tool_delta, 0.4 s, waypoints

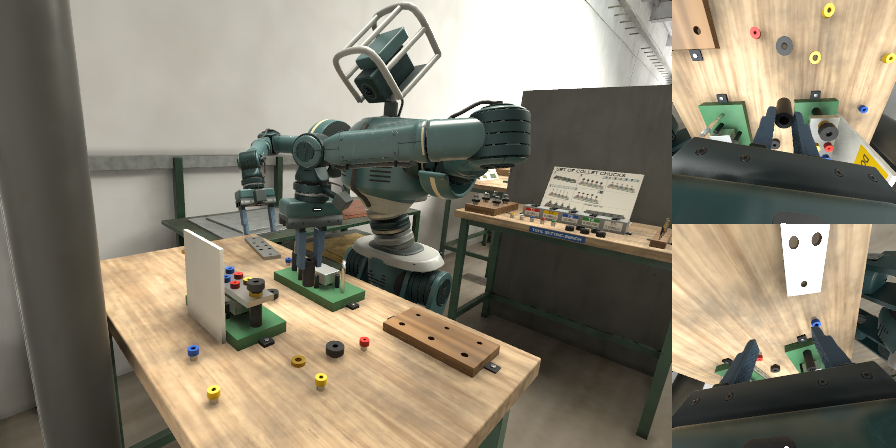R -214 296 1054, 20 94 -29, 82 0 57, 74. L -39 244 660, -1 100 -1, -88 -1 -48, 23. Base. Camera 402, 1 25 97, 100 -5 0

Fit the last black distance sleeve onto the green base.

R622555495503520512500 L405368485501500500477 B500500500
